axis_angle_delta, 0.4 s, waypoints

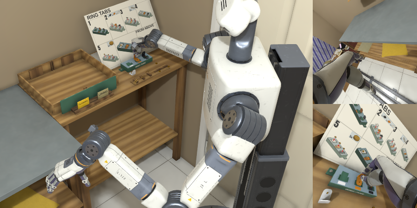R 373 -771 836, 15 -20 -97, 49 -84 25, 0, tips 15 40 124, 17 51 125, 6 45 63, -10 42 56, -22 41 51. L 602 167 911, 0 0 -100, -100 0 0, 96, tips 15 12 123, 21 -106 124, 4 -106 125, -13 -107 122, -28 -104 102. Camera 375 1083 1978, -5 -78 -62, -100 5 2

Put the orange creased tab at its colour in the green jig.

right position: -0.1 0.0 -0.5; rotation: 0.70 0.72 -0.07 2.9; thumb: 0.1 0.8 -0.3; index: 0.1 -0.8 -0.3; middle: 0.0 -0.1 0.1; ring: 0.1 0.0 0.0; little: 0.1 -0.1 0.1
left position: 0.0 0.0 0.0; rotation: -0.02 -0.01 1.00 0.4
